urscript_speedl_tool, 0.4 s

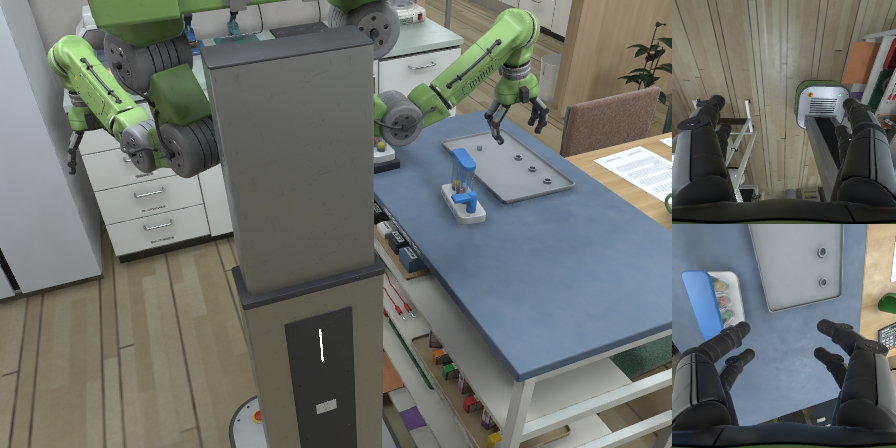R 401 626 1223, 17 98 12, 97 -19 16, 74, tips 18 -45 146, 18 45 147, -18 45 146, -18 -45 147. L -589 653 1204, 0 100 0, 95 0 32, 126, tips 18 74 147, 18 -74 147, -18 -74 147, -18 74 147. Base. Camera 841, -3 59 81, 100 4 0

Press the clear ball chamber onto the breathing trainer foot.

speedl(in_tool([-0.002, 0.014, -0.008, -0.03, 0.01, 0.00]), a=5) # right
rq_move(105) # right
set_thumb([0.000, 0.000, 0.000]) # right
set_index([0.000, 0.000, 0.000]) # right
set_middle([0.000, 0.000, 0.000]) # right
set_ring([0.000, 0.000, 0.000]) # right
speedl(in_tool([0.000, 0.000, 0.000, 0.00, 0.00, 0.00]), a=5) # left
rq_move(0) # left
set_thumb([0.000, 0.000, 0.000]) # left
set_index([0.000, 0.000, 0.000]) # left
set_middle([0.000, 0.000, 0.000]) # left
set_ring([0.000, 0.000, 0.000]) # left
set_base([0.000, 0.000, 0.000])
